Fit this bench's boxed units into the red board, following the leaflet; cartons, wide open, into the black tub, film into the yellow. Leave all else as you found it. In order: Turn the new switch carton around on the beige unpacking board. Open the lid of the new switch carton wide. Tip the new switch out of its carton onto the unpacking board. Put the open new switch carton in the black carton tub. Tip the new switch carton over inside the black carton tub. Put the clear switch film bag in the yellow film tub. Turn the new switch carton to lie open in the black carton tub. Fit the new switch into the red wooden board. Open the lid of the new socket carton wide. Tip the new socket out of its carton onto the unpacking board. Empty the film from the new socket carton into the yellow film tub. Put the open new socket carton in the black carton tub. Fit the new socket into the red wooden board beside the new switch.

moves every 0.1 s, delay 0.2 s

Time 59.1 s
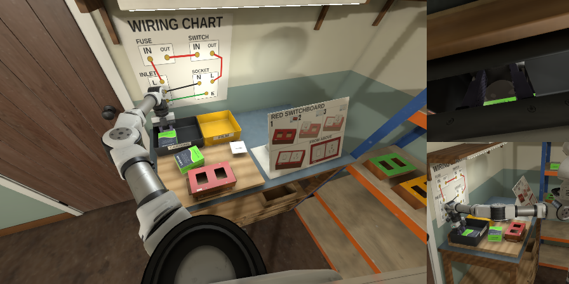C547 R444643389510594466596500529037e445576319

hold
hold
hold
hold
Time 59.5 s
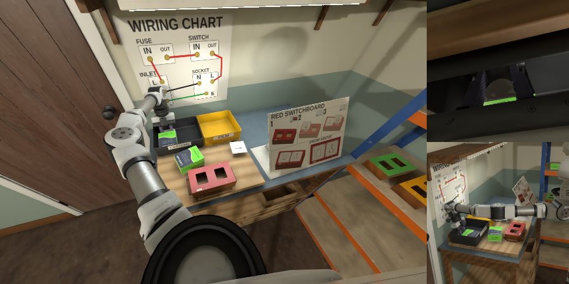C547 R444643388510594466596500529037e445576319

hold
hold
R500501500500500500463
hold
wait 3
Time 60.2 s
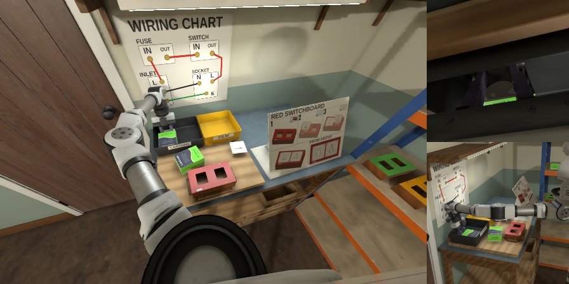C547 R444643388510594466596500529037e445576319

hold
hold
hold
hold
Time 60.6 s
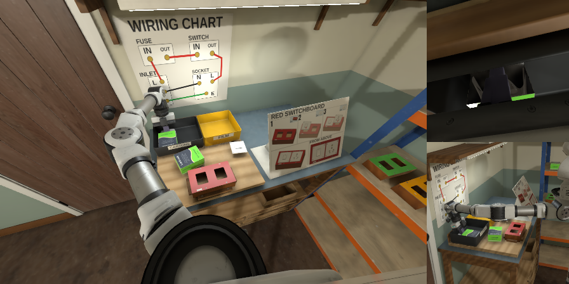C547 R444643388510594466596500529000e445576319

R501501500
hold
R502501499
hold
R502501499
R501501499
hold
